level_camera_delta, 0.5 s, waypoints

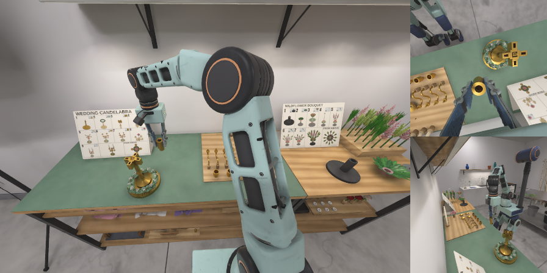R -206 420 461, -1 100 0, -100 -1 -5, 30. Base. Camera 676, 0 64 77, 100 0 0

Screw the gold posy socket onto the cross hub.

R404475451500474501488
